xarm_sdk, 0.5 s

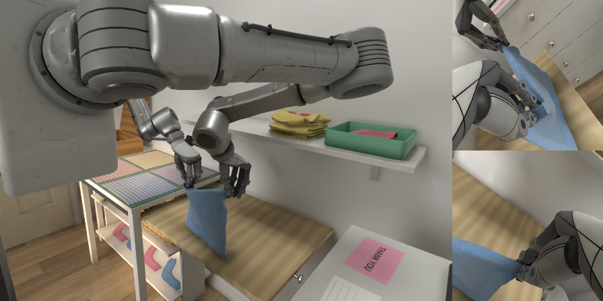R 460 -92 958, -1 1 -100, 100 1 -1, 0, tips 17 42 135, 26 55 136, 10 56 137, -11 51 132. L 453 108 930, 9 0 -100, -7 100 0, 0, tips 19 -50 131, 28 -62 136, 6 -60 136, -11 -54 131. Base. Camera -69 -563 1299, 70 66 -29, 69 -72 2
right.set_servo_cartesian([459.8, -92.3, 958.0, -179.5, -0.6, 90.6])
right.set_gripper_position(0)
right.move_thumb(17.1, 42.2, 135.1)
right.move_index(26.3, 55.1, 136.1)
right.move_middle(9.6, 55.6, 136.7)
right.move_ring(-11.2, 51.4, 131.7)
left.set_servo_cartesian([453.1, 108.4, 929.8, -179.8, 4.9, -176.1])
left.set_gripper_position(0)
left.move_thumb(18.7, -49.7, 130.6)
left.move_index(28.4, -61.8, 135.8)
left.move_middle(6.2, -60.4, 135.5)
left.move_ring(-11.0, -53.9, 131.2)
base.move(0.0, 0.0, 0.0)

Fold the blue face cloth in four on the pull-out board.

right.set_servo_cartesian([498.8, -93.5, 921.2, -182.0, 0.3, 91.0])
right.move_thumb(23.0, 85.0, 112.1)
right.move_index(18.1, 29.5, 122.8)
right.move_middle(5.1, 40.5, 128.3)
right.move_ring(-11.2, 51.3, 131.7)
left.set_servo_cartesian([493.0, 109.2, 895.2, -178.3, 9.7, -169.2])
left.set_gripper_position(4)
left.move_thumb(21.6, -77.1, 114.8)
left.move_index(20.6, -38.3, 124.7)
left.move_middle(5.6, -48.5, 129.4)
left.move_ring(-11.0, -53.8, 131.2)
